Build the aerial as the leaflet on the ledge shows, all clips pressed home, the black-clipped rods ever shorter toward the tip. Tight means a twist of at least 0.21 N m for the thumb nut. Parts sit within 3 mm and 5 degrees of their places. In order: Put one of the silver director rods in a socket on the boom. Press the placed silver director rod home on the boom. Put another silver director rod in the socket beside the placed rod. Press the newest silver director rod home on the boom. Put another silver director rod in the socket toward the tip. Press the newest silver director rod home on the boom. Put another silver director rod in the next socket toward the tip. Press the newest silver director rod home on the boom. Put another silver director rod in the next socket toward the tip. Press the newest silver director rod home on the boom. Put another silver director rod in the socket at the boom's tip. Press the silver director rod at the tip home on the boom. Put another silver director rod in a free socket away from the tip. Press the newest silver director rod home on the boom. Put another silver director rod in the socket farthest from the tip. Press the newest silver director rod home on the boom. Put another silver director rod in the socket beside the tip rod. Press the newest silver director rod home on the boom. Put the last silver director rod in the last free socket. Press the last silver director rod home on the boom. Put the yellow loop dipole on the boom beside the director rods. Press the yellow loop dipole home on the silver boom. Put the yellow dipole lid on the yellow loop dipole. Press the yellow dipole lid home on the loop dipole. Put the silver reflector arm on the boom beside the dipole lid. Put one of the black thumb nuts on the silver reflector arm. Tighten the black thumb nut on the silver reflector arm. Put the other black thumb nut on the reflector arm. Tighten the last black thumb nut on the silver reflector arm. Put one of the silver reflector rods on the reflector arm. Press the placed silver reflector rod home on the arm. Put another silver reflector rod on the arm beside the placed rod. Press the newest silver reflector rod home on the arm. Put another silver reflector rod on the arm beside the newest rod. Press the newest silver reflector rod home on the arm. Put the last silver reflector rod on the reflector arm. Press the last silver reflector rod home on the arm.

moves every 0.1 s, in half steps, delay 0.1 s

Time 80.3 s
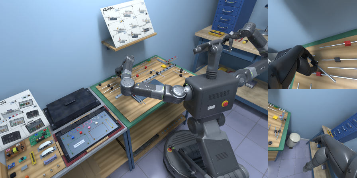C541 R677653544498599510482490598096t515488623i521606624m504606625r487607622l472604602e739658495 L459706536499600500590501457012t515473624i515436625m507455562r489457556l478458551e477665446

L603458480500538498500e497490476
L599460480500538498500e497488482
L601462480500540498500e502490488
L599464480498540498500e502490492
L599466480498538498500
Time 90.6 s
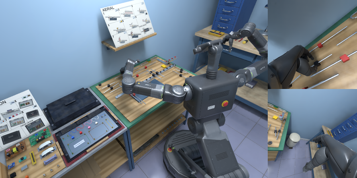C541 R677653544498599510482490598096t515488623i521606624m504606625r487607622l472604602e739658496 L468721554501600500562499421013t515473624i515434625m507457575r490460566l478461560e479669455

L500520498
L502518498t500498500i500502500
L502514498t500496500i500504500
L500510498
Lt500496500i500504500
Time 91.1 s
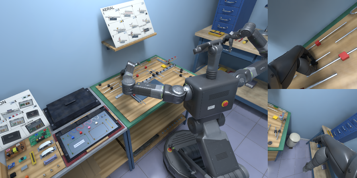C541 R677653544498599510482490598096t515488623i521606624m504606625r487607622l472604602e739658496 L468726554501600500561499421010t515471624i515436625m507457575r490460566l478461560e479671455

L500500498t500497500i500504500
Lt500497500i500504500
Lt500498499i500502499m500500499
Lt501493498i501507498m500500498r500500498l501499498
Lt501489496i502511496m500500497r500500497l501500497
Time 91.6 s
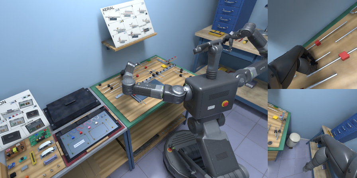C541 R677653544498599510482490598096t515488623i521606624m504606625r487607622l472604602e739658496 L468726554501600500562499421006t515469624i515439625m507456574r490460566l479461560e479671455

Lt501488496i502511496m500500497r500500497l501500497
L502494498t501488497i502512496m500500497r500500497l501500497e500492500
L502488498m500500497r500500497
L504476500500502500500m500500497r500500497l500500498
L506468500500506500500m500500497r500500497l500500498
